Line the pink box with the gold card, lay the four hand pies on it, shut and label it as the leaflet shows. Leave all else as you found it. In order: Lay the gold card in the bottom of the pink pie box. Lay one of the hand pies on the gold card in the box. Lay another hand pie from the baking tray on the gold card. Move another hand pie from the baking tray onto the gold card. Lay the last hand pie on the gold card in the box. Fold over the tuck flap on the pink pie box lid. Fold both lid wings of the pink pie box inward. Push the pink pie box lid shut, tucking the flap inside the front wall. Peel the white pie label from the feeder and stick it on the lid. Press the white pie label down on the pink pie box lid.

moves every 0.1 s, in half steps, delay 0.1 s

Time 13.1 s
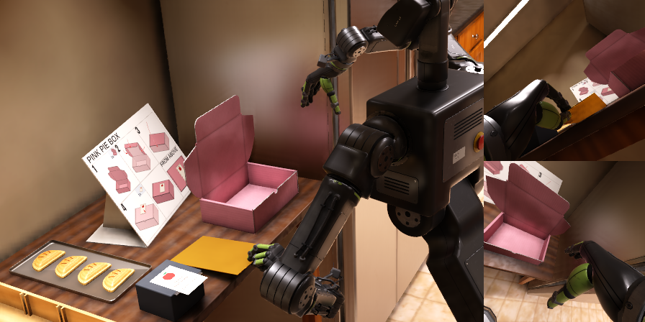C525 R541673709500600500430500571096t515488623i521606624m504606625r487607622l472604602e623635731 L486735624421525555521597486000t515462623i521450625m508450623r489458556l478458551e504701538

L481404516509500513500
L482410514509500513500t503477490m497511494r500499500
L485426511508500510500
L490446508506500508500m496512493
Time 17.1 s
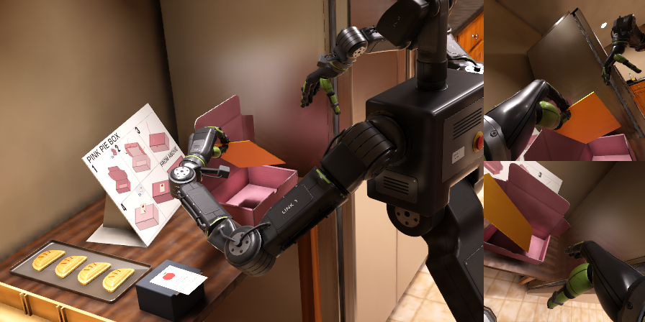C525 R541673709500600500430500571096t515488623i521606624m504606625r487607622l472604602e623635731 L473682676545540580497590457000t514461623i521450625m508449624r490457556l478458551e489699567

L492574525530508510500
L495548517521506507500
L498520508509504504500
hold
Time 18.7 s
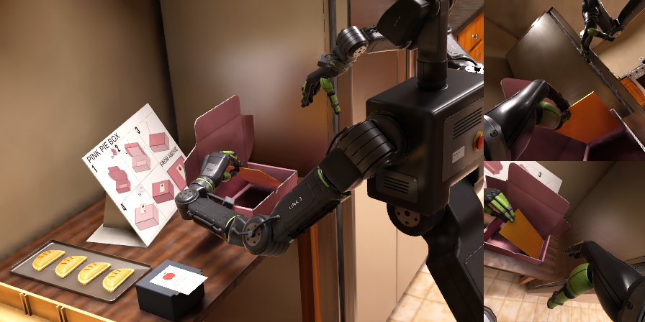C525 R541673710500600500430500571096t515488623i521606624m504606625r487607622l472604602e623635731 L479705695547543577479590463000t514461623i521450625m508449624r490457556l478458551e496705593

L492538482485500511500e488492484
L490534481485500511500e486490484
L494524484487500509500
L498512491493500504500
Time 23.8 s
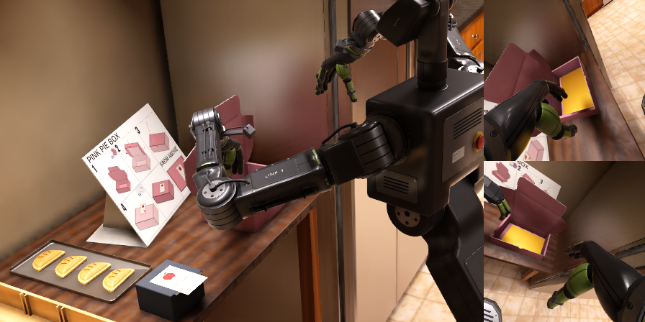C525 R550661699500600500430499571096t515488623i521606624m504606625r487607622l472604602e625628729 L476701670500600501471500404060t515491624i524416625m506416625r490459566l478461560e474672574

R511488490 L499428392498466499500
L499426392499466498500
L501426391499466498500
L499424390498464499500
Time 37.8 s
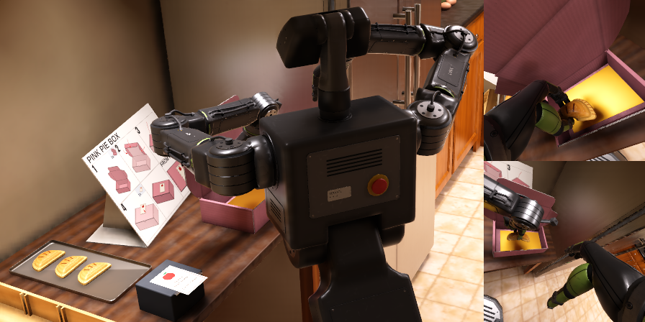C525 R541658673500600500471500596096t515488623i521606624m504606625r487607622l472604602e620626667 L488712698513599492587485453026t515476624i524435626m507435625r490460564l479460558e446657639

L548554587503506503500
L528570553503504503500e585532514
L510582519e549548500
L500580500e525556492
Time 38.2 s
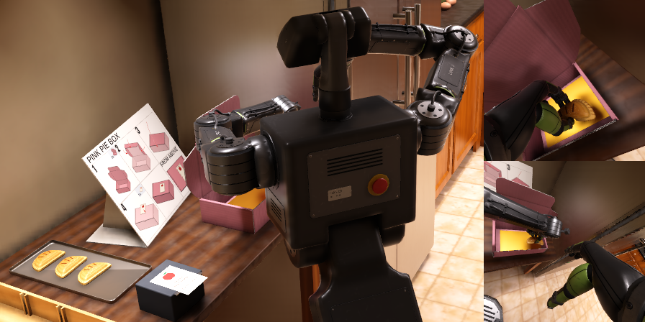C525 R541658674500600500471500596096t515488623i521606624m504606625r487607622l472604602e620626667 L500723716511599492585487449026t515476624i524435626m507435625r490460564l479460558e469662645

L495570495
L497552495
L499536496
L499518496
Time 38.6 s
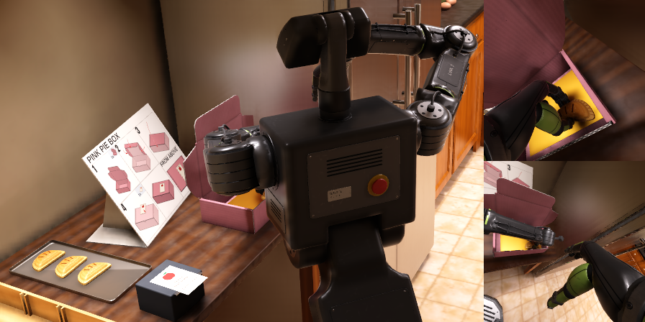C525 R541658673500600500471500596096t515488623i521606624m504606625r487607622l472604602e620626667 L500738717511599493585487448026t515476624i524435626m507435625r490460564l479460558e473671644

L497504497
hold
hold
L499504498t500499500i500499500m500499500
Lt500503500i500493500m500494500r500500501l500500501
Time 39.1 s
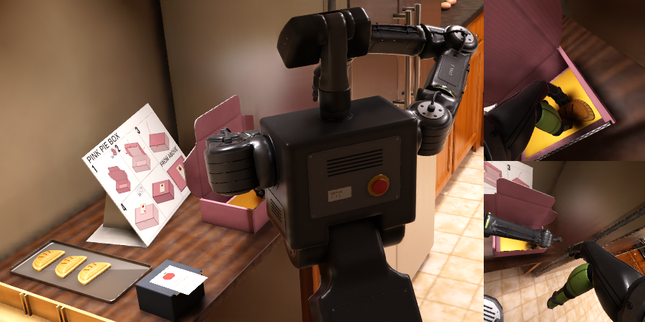C525 R541658673500600500471500596096t515488623i521606624m504606625r487607622l472604602e620626667 L500740717510599494585488448025t515476624i524437625m507436625r490460564l479460558e474672643

L499502496t500507500i500487501m500488500
L497502495t500508500i500485501m500487500r500500502
Li500485501m500488501r500500501
Li501486501m499491501
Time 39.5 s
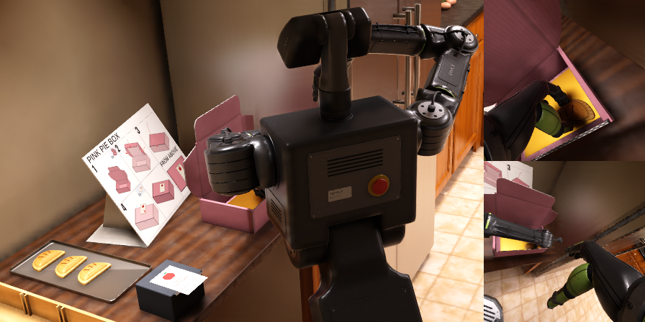C525 R541658673500600500471500596096t515488623i521606624m504606625r487607622l472604602e620626667 L500740717511599494585488448038t515482624i523431625m507427625r490460565l478460559e474672643

Lt500501500i501487501m499493501
Li501488501m500494501
Li501488500
hold
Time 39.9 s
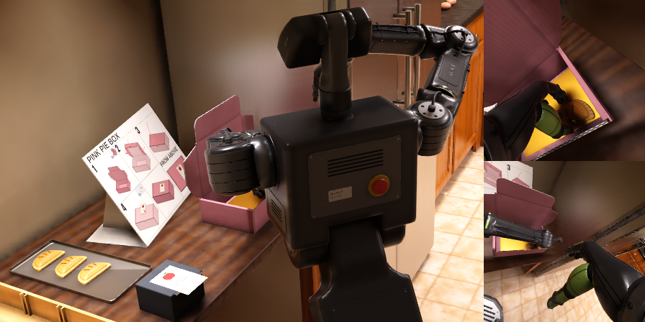C525 R541658673500600500471500596096t515488623i521606624m504606625r487607622l472604602e620626667 L501740717510599494585488448047t515485624i523424625m506421625r490460566l478460559e474672643

L492506498i501490500
hold
L492506498m500498501
Li500494501
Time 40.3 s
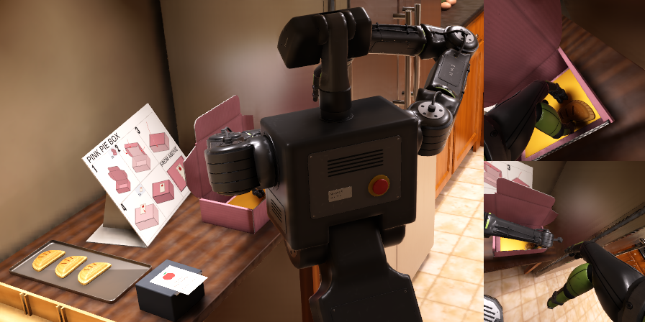C525 R541658673500600500471500596096t515488623i521606624m504606625r487607622l472604602e620626667 L500740717510599494585488448050t515485624i524420625m506420625r490460566l478460559e474672643

L492506498
Li500495501
L493496496m500499501
L493480496i501496501
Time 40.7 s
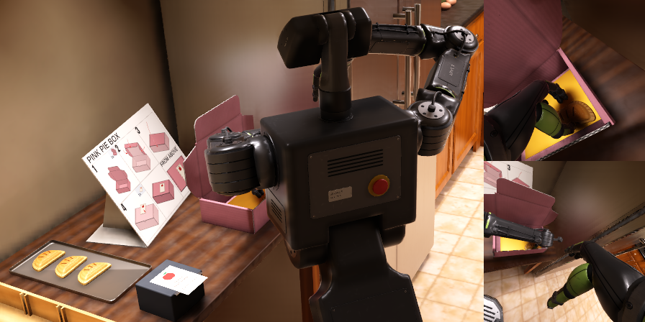C525 R541658673500600500471500596096t515488623i521606624m504606625r487607622l472604602e620626667 L500740718510599495585489448050t515485624i523420625m506420625r490460566l478460559e474672643

L494456498m500501500
L499430498i500505500m500503499
L491414485i499506499
L478406465e436452498
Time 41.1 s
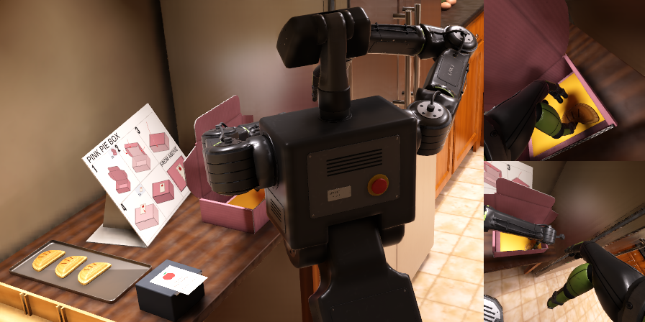C525 R541658674500600500471500596096t515488623i521606624m504606625r487607622l472604602e620626667 L499732717511599494585488448052t515485624i524416626m506420626r490460566l478460559e471668644

L460418440499500502500e414458488
L442448415i500501500e394476470
L432470398498500501500e387490456
L429480393498500501500e392494447
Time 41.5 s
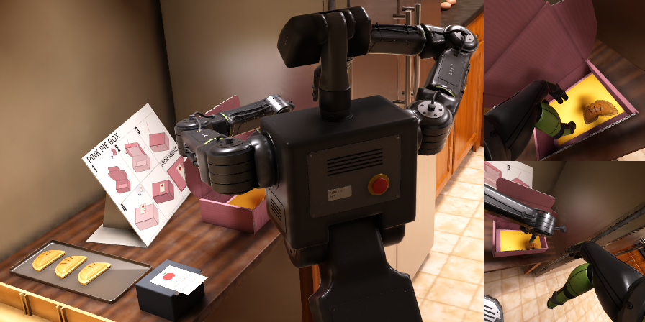C525 R541658673500600500471500596096t515488623i521606624m504606625r487607622l472604602e620626667 L492716706509599494585489448049t515485624i523421625m506422625r490460566l478460559e453661641

L427482392497500503500
L424484394
L423486397497500503500e409468429
L418490400e417466423
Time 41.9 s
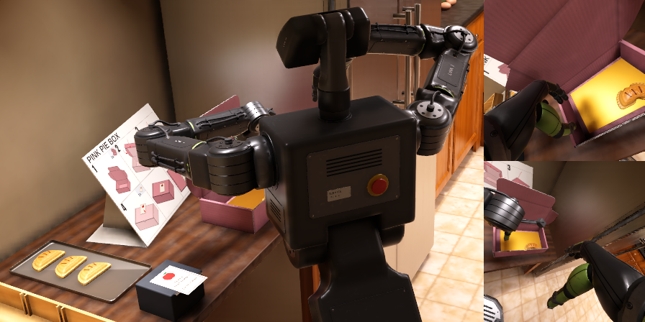C525 R541658673500600500471500596096t515488623i521606624m504606625r487607622l472604602e620626667 L478713686508600494585490448048t515485624i523422625m506422625r490460566l478460559e431659629

L414494403499500504500e422480412
L411500407499500504500e427492400
L405504411499498504500e432490389
L401508419499498504500
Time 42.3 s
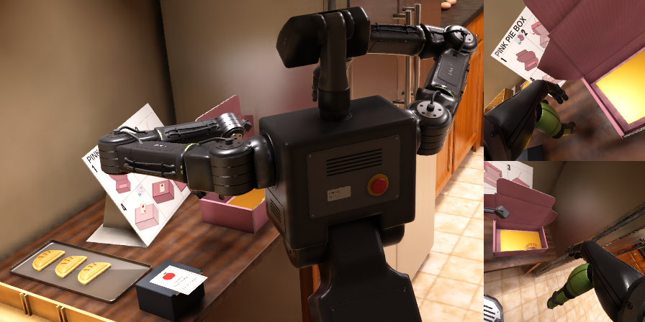C525 R541658673500600500471500596096t515488623i521606624m504606625r487607622l472604602e620626667 L458711663505600494585492448048t515485624i523422625m506422625r490460566l478460559e414654610

L397512428501498504500
L392518437501496504500
L390522445501496504500
L386526452503496505500
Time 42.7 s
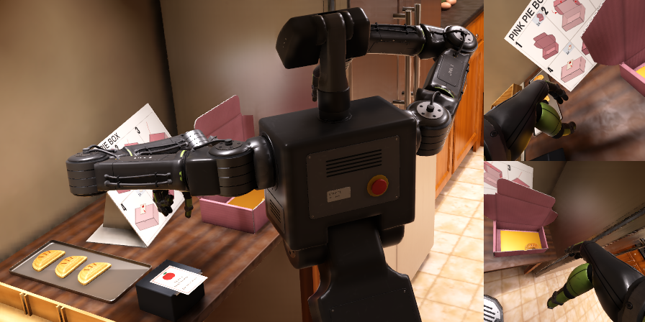C525 R541658673500600500471500596096t515488623i521606624m504606625r487607622l472604602e620626667 L436714648503600495586495450048t515485624i523422625m506422625r490460566l478460559e403654583

L385526458503496503500
L383526464503496503500
L383524466503494503500
L382524467503494503500
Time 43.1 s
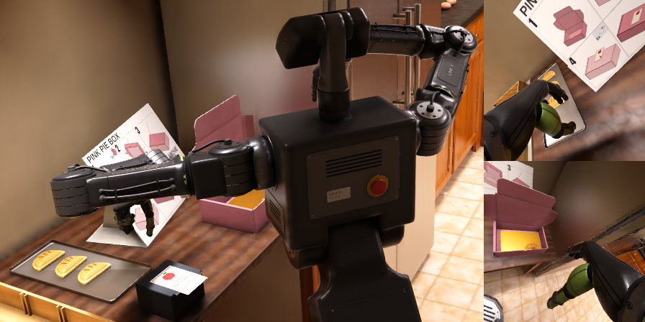C525 R541658673500600500471500596096t515488623i521606624m504606625r487607622l472604602e620626667 L411721639502600496588497452048t515485624i523422625m506422625r490460566l478460559e402652560

L388518469503496503500
L400514470503496503500
L424510474
L449506483504498501500
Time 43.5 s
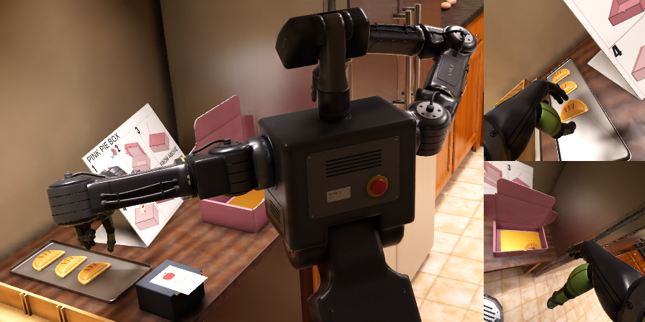C525 R540658673500600500471500596096t515488623i521606624m504606625r487607622l472604602e620626667 L386725633501600498589499455048t515485624i523422625m506422625r490460566l478460559e404651549

L470500490
hold
hold
hold
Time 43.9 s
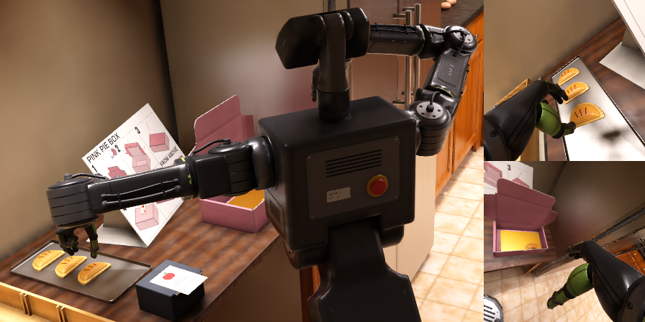C525 R541658673500600500471500596096t515488623i521606624m504606625r487607622l472604602e620626667 L378727630500600500590500456048t515485624i523422625m506422625r490460566l478460559e405650547

L502498499
L502500499t500506500i500494500m500494500
L502510501t500508500i500492500m500492500
L501522502499502502500
L501538502501502502500
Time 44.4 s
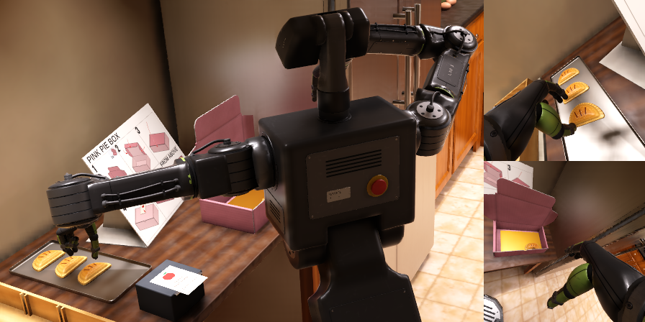C525 R541658673500600500471500596096t515488623i521606624m504606625r487607622l472604602e620626667 L378728630500600500590500456057t515489624i523417625m506417625r490460566l478460559e404650547

L501550504501502502500
L503548503501502502500
L504540501
L502528499
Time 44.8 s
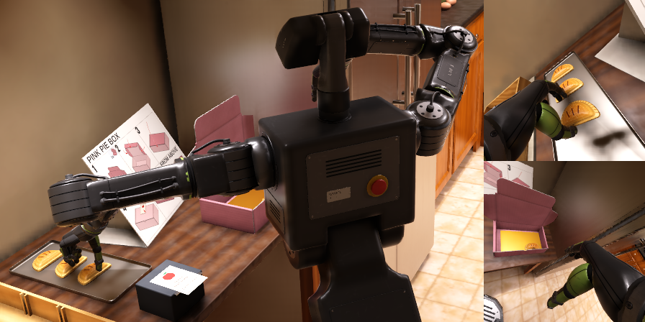C525 R541658673500600500471500596096t515488623i521606624m504606625r487607622l472604602e620626667 L378738632499600500589501454064t515493624i523414625m506414625r490460566l478460559e403653552

L502520499
L502508499
hold
hold
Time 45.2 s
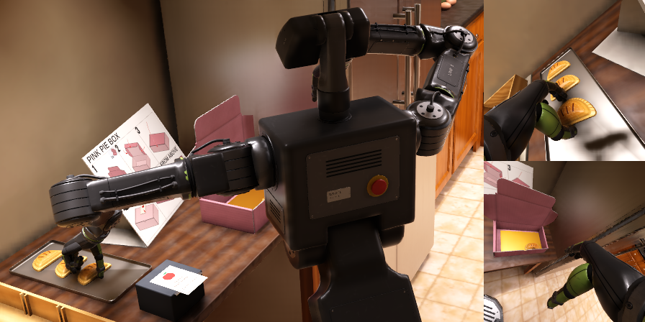C525 R541658673500600500471500596096t515488623i521606624m504606625r487607622l472604602e620626667 L378742632499600501589502454064t514493624i523414625m506414625r490460566l478460559e403654554

L502500499t501492500i500506500m500506500
Lt501486500i500512500m500512500
L501498498i500512500m500512500
Lt501488500i500510500m500511500
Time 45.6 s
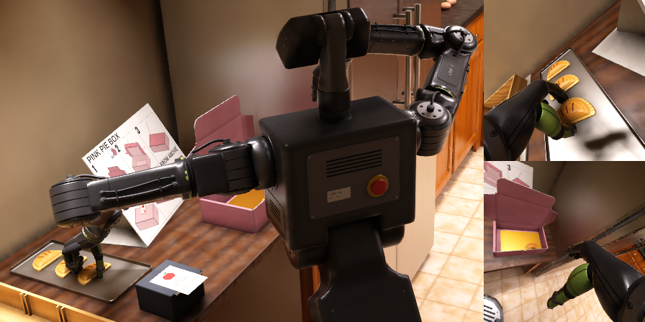C525 R541658673500600500471500596096t515488623i521606624m504606625r487607622l472604602e620626667 L379742632499600501589501454051t515487624i524422625m506422625r490460566l478460559e403654554

Lt500495500i500505500m500505500
Li500504500m500503500
Lt500496500
Lt500495500
Lt500494500
Lt500494499i500503499m500503499r500500499
Lt501493499i500504499m500504499r500500497l501500498
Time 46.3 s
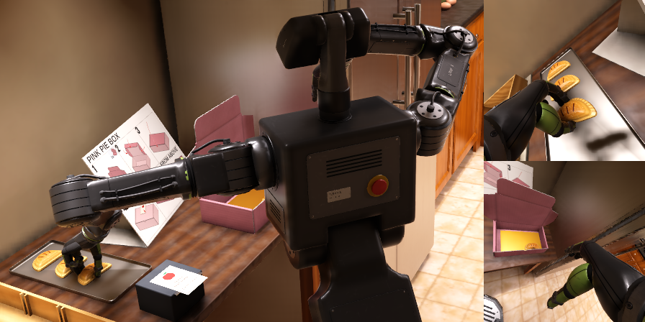C525 R541658673500600500471500596096t515488623i521606624m504606625r487607622l472604602e620626667 L378742632499600501589501454038t515482625i524429626m506429625r490460566l478460559e403654554

hold
Lr500500497l500500497
L502498499t500494499i500502500r500500497
L502486499i500502500l500500498
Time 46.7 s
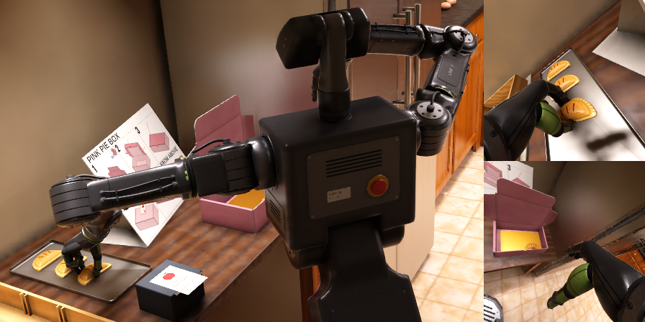C525 R541658673500600500471500596096t515488623i521606624m504606625r487607622l472604602e620626667 L378742632499600501589501454033t515480624i524431625m506432625r490460563l479460557e403654554

L501468498m500502500r500499498l500499498
L502444501i500503500
L502428499
L502434499t500498500l501500500
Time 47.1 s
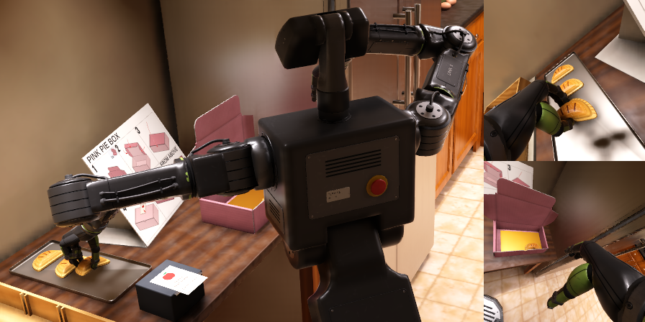C525 R540658673500600500471500596096t515488623i521606624m504606625r487607622l472604602e620626667 L378734632499600501589502455030t515477624i524432625m506432625r490459560l478459554e404652551

L502452499r500500501l501501501
L502474501t500499500r500500502
Ll500501502
L502496501r500500502
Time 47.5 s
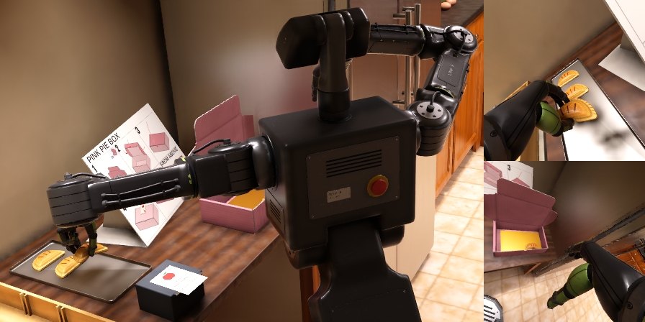C525 R541658673500600500471500596096t515488623i521606624m504606625r487607622l472604602e620626667 L378726632499600501589502454029t515478624i524433625m506433625r490459562l479460555e404650547

Ll500500502
hold
Lr500500501
L513496499i500501500l500500501
L529494501499502498500
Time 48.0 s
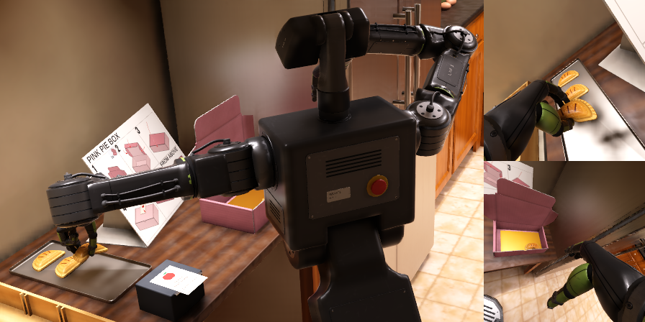C525 R541658673500600500471500596096t515488623i521606624m504606625r487607622l472604602e620626667 L378726632499600501589502454030t515478624i524433625m506433625r490459563l479460557e404650547

L556488506498504493500t500499500r500500501
L585482514497506489500
L608476522497508489500
L619472529497506489500
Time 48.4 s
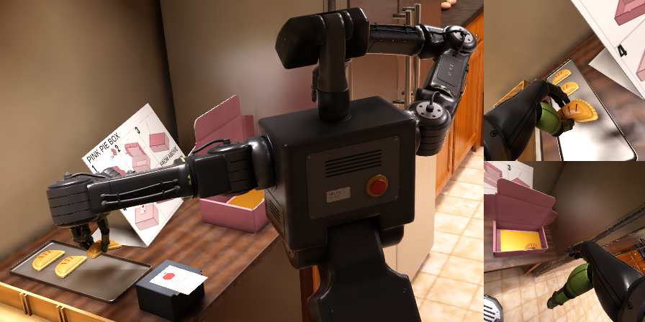C525 R541658673500600500471500596096t515488623i521606624m504606625r487607622l472604602e620626667 L389724633503600499588497452030t515478624i524433626m506433625r490459564l479461558e404650548

L623470536499506489500e488506553
L623468542498506491500e487504573
L622466548500506494500e491504589
L621466552500504494500e498508605
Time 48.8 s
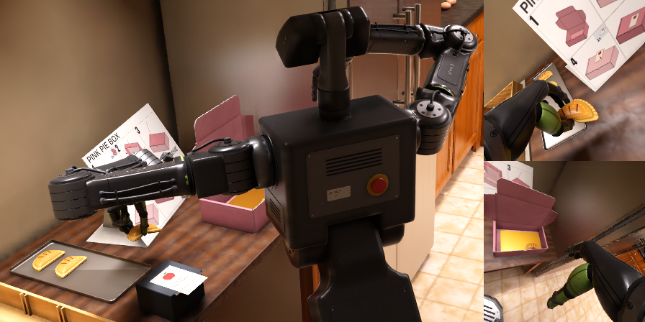C525 R541658673500600500471500596096t515488623i521606624m504606625r487607622l472604602e620626667 L415718641510599498585490448030t515478624i524433626m506433625r490459565l479461558e402652559

L619466558499504496500e506504621
L616468563501504498500
L612470568
L609474574502502501500
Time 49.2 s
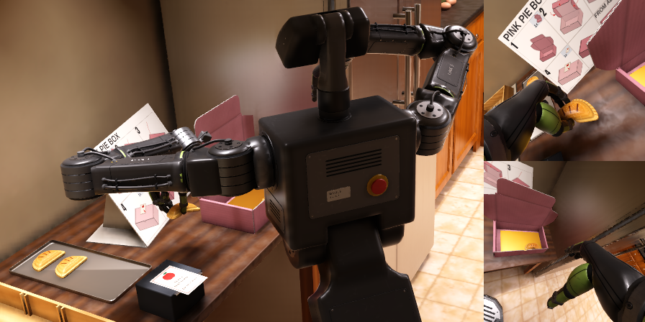C525 R541658673500600500471500596096t515488623i521606624m504606625r487607622l472604602e620626667 L440711653512599497583488445030t515478624i524433626m506433625r490459565l479461558e403653584

L607478580503502503500e563500638
L604482585503502505500e576494631
L596488591504500507500e588494622
L590494598506500510500
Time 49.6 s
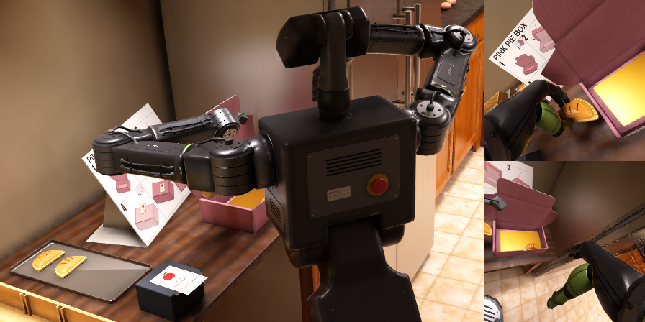C525 R541658673500600500471500596096t515488623i521606624m504606625r487607622l472604602e620626667 L463707670510600499583491444030t515478624i524433626m506433625r490459565l479461558e416653613

L583504602505498512500
L573512608507498512500
L562524611509498515500
L551536614508498517500e621518560
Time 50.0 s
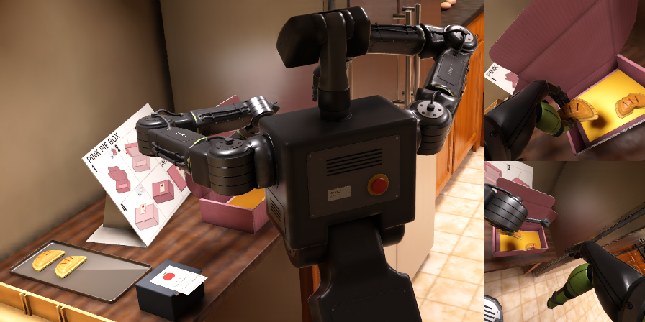C525 R541658674500600500471500596096t515488623i521606624m504606625r487607622l472604602e620626667 L480708693501600502584500446030t515478624i524433626m506433625r490459565l479461558e438654634

L538548609510496519500e620522546
L522558599510496517500e616546530
L506572574507498512500e593570510
L490582539504500507500e559576495
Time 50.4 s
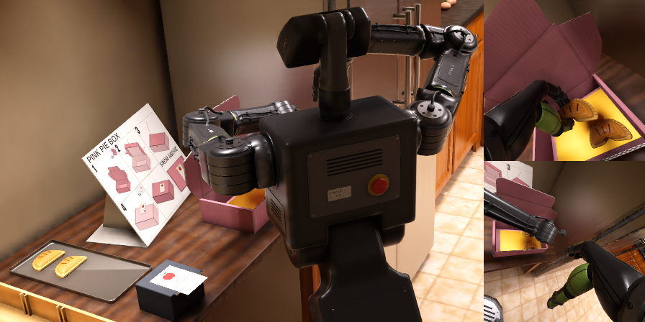C525 R541658674500600500471500596096t515488623i521606624m504606625r487607622l472604602e620626667 L489717717488599507585513448030t515478624i524433626m506433625r490459565l479461558e464660645

L482586514e535572486
L480576505e526556488
L485562502
L492546498
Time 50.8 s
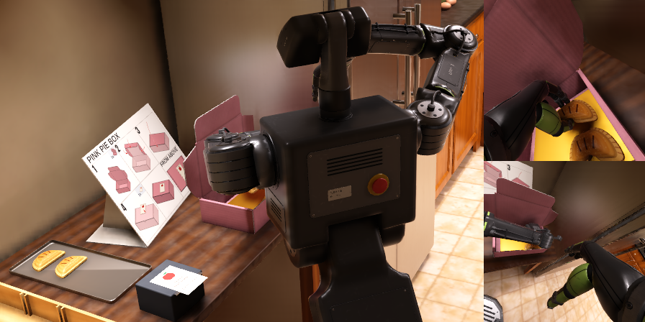C525 R541658673500600500471500596096t515488623i521606624m504606625r487607622l472604602e620626667 L488732723485599508584516449030t515478624i524433626m506433625r490459565l479461558e474673643

L497526497
L497510497
Lt501499500
hold
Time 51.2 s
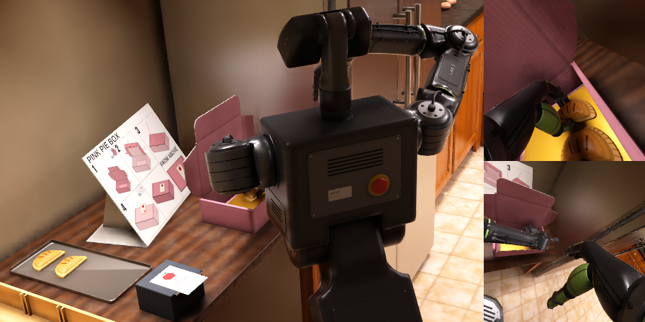C525 R541658673500600500471500596096t515488623i521606624m504606625r487607622l472604602e620626667 L487739724486599509584517448029t514477624i524433626m506433625r490459565l479461558e476676642

hold
Li499500500m500500501
Lt501503501i500495500m500495501r500500501l500500501
Lt502506501i500490500m500491500
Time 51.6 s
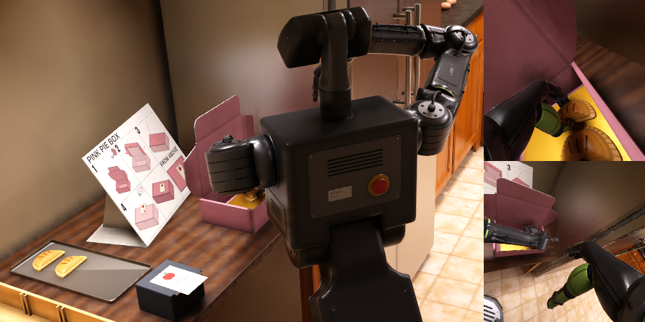C525 R541658673500600500471500596096t515488623i521606624m504606625r487607622l472604602e620626667 L487739724486599509584517448030t513477624i524433626m506432626r490459565l479461558e476676642

L495508495t502507501i500490500m500490500
Lt502508501
Lt502509501m500497500
Lt502511501
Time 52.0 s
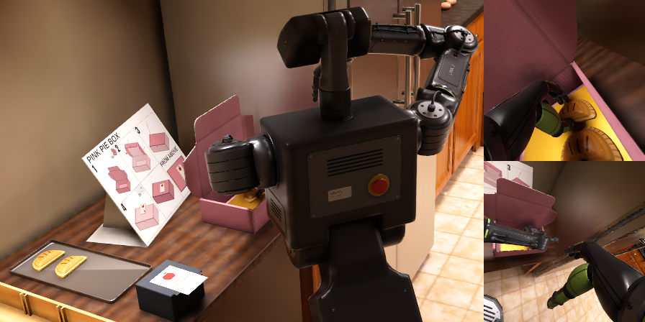C525 R541658673500600500471500596096t515488623i521606624m504606625r487607622l472604602e620626667 L487739724486599509584517448040t514478624i524422626m506423626r490459565l478461559e476676642

Lt502512500m500498499
Lt502513500m500497499
Lt502513501
Lt502514501
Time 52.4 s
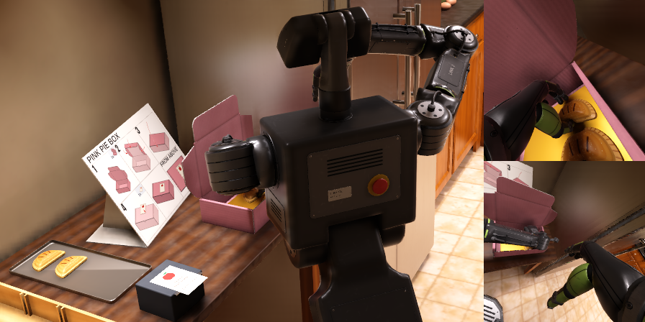C525 R541658673500600500471500596096t515488623i521606624m504606625r487607622l472604602e620626667 L486740724486599509584517449042t514480623i524422626m506423625r490459565l478461559e476677642

Lt503515501m500496500
Lm500496501
Lt502516501
L500508494
Lt502515501
L502510494t501514501
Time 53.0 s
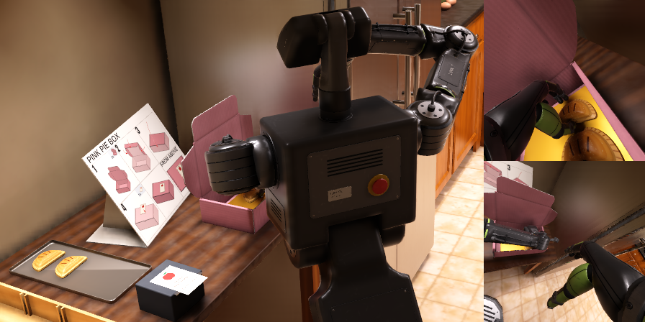C525 R541658673500600500471500596096t515488623i521606624m504606625r487607622l472604602e620626667 L487739724486599509584517449048t516484624i524422626m506421626r490459565l478461559e476676642

L502510494
L502500494
L502484494t500512500
L502456494m500501500
L504426493t499496500m500502500
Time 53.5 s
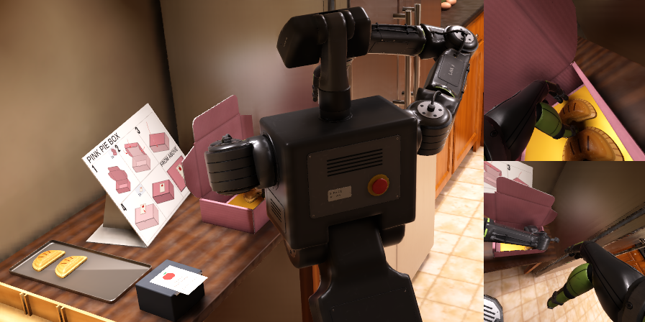C525 R541658674500600500471500596096t515488623i521606624m504606625r487607622l472604602e620626667 L487738723486599509584516448059t516495625i524422626m506419626r490459565l478461559e475676642

L502412476t499490500
L490412452499502496500t499489500e422460496
L473428429501506490500
L455454410499508487500
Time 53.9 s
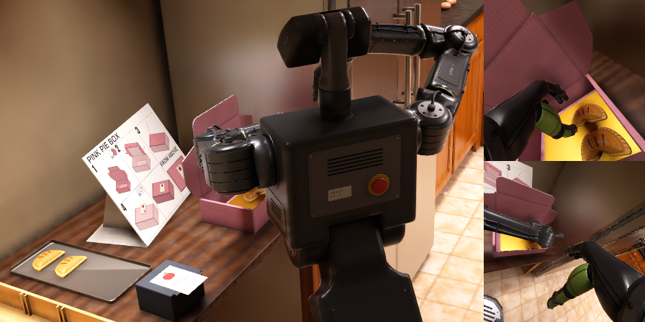C525 R541658673500600500471500596096t515488623i521606624m504606625r487607622l472604602e620626667 L488722718487599509584516448052t515489625i524422626m506421626r490459565l478461559e464669643

L445474395498508485500t500498500
L438482387498510485500e376500429
L434486382498510485500e379496415
L429490382496510484500e385498400
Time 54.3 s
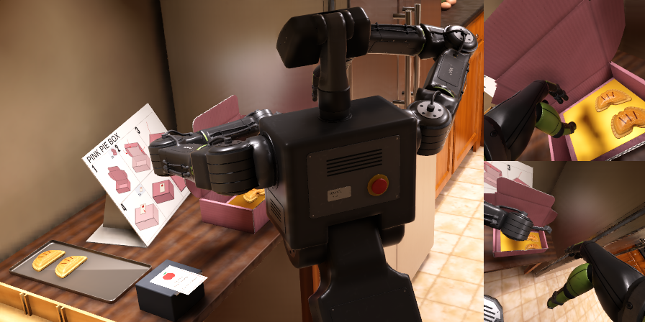C525 R541658673500600500471500596096t515488623i521606624m504606625r487607622l472604602e620626667 L477715698497599510581508442048t515485625i524422626m506421626r490459565l478461559e437668631

L424494385496510484500e395492388
L419496390496510484500
L414502395495510486500
L405508403497508489500
